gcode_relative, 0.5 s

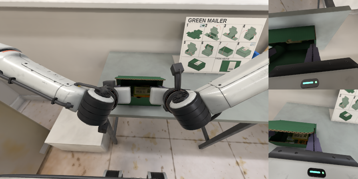R 460 -104 100, 77 1 -64, -3 -100 -4, 2. L 460 86 97, 76 0 -65, -3 100 -4, 2. Base. Head 2 50. Camera 147 3 463, 64 2 -77, 3 -100 0

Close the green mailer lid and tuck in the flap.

T1 G91 G1 X0.0 Y0.0 Z0.0 A0.0 B0.0 C0.0 S32.0
T2 G91 G1 X0.0 Y0.0 Z0.0 A0.0 B0.0 C0.0 S0.0
